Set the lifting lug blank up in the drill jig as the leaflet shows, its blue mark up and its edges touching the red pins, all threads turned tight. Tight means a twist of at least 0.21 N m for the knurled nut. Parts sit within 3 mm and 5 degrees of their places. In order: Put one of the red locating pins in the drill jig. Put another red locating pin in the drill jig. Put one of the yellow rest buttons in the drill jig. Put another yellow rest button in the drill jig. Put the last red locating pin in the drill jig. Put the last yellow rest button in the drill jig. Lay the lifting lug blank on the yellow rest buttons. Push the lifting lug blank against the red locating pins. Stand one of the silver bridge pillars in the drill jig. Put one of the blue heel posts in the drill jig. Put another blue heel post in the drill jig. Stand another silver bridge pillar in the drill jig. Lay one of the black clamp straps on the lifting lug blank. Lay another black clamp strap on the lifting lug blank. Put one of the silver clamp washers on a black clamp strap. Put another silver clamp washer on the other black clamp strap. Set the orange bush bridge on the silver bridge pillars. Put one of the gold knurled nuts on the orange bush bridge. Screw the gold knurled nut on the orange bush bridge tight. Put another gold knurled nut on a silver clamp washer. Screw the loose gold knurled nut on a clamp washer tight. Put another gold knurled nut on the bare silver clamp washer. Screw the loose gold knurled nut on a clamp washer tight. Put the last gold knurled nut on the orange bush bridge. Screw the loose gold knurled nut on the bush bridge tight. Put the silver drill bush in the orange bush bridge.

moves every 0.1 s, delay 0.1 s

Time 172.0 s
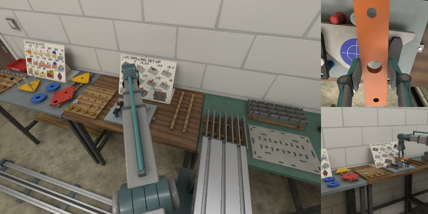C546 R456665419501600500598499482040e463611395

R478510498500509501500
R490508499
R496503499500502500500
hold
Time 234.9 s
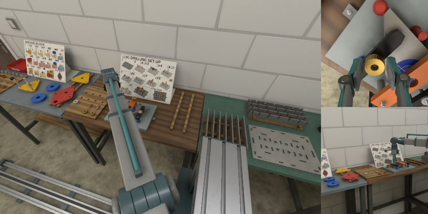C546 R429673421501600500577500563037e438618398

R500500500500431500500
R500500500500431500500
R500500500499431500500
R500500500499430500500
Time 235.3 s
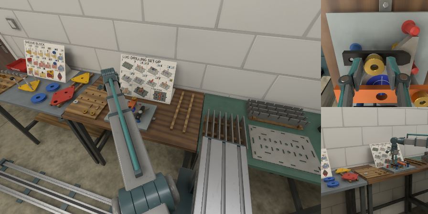C546 R429673421501600500516500599037e438618398

R500500500499430500500
R500500500500430501500
R500500500500430501500
R500500500500430501500
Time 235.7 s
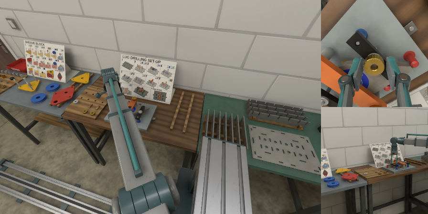C546 R429673421500600500429500571037e438618398

R500500500500431500500
R500500500500438500486
R500500500500477500500
R500500500500521500500
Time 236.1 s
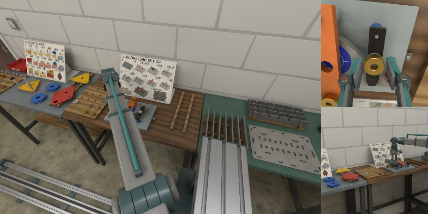C546 R429673421500600500400500507037e438618398

R500500500500554500500
R500500499500566500500
R500500499500569500500
R500500500500569500500
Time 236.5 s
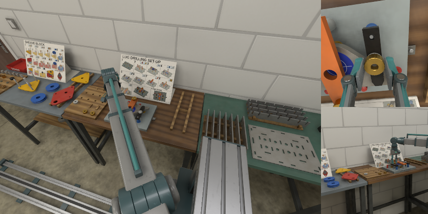C546 R429673421500600500417500555031e438618398

R499500500500570500500
R499500500500570500500
R499500500500570499500
R499500500500570499500
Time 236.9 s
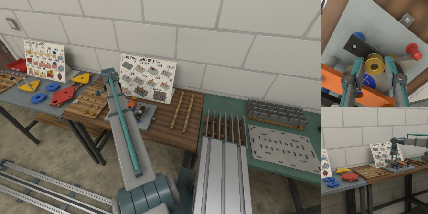C546 R429673421500600500485500599031e438618398

R499500500500570500500
R499500500501569500500
R499500500501569500500
R499500500501570500500
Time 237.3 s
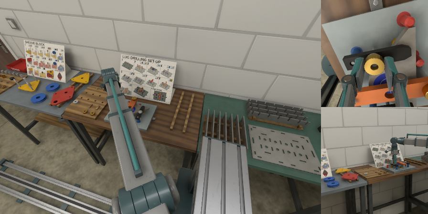C546 R429673421500600500555500583031e438618398

R499500500501570500500
R500500500500570500500
R500500500500569500500
R500500500500570500500
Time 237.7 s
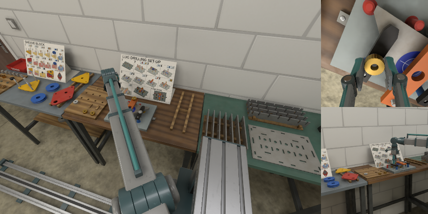C546 R429673421500600500599500515031e438618398

R500500500500570500490
R500500500500570500500
R500500500500570499500
R500500500500570499500
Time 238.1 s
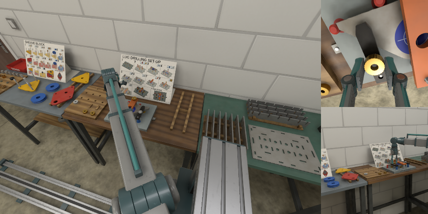C546 R429673421500600500578500437031e438618398

R500500500500569499500
R500500500500569500500
R500500500500570500500
R500500500500570500500
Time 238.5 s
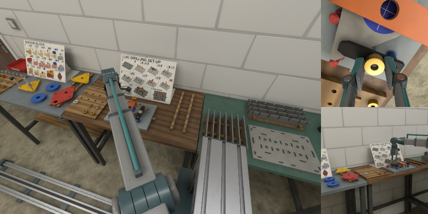C546 R429673421500600500506500400031e438618398

R500500500500570499500
R500500500500566499500
R500500500500546499500
R500500500501524500500
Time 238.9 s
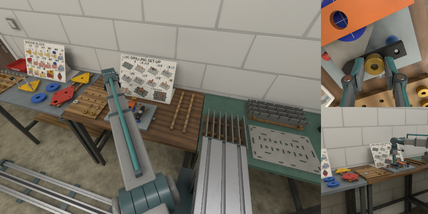C546 R429673421500600499430500429031e438618398

hold
hold
hold
R500500500500477500510
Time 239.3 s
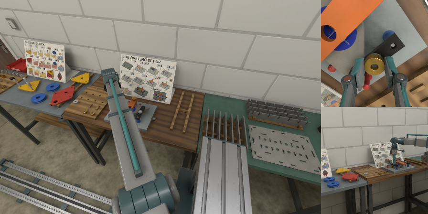C546 R429673421500600500417500445031e438618398

R500500500500454500506
R500500500500437500500
R500500500500432500500
R500500500500430500500
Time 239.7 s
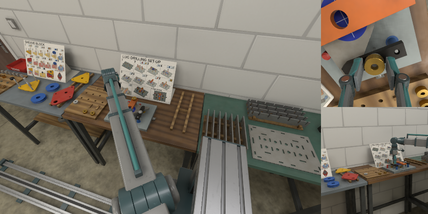C546 R429673421500600500456500410037e438618398

R500500500500430500500
R500500500500430500500
R500500500500431500500
R500500500500430500500
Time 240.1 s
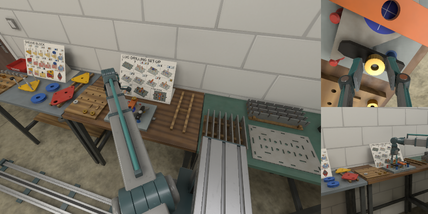C546 R429673421500600500527500404037e438618398

R500500500499430500500
R500500500499430500500
R500500500500431500500
R500500500500431500500
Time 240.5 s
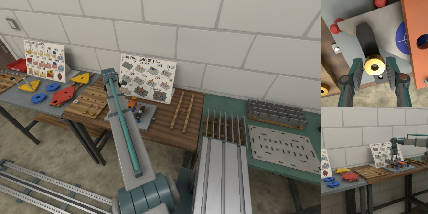C546 R429673421500600500594500465037e438618398

R500500499500431500500
R500500500500430500500
R500500500500430500500
R500500500500430500500
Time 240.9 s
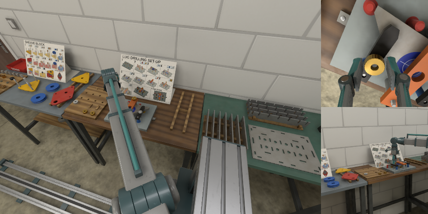C546 R429673421500600500593500536037e438618398

R500500500499430500500
R500500500499431500500
R500500500500431500500
R500500500500431500500
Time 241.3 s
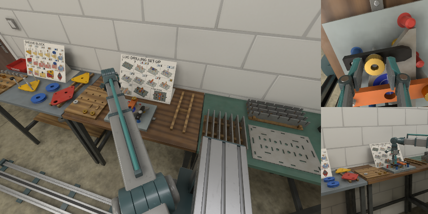C546 R429673421500600500535500594037e438618398

R500500500500430500500
R500500500500430500500
R500500500500430500500
R500500500500430500500
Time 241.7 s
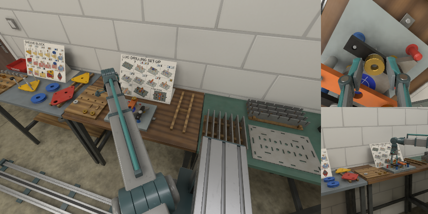C546 R429673421500600500454500589037e438618398

R500500500500430500500
R500500500499431500500
R500500500499438500486
R500500500500477500500
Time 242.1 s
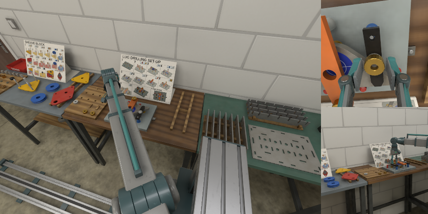C546 R429673421501600500401501516037e438618398

R500500500500521500500
R500500500500554500500
R500500500500566500500
R500500500501569500500
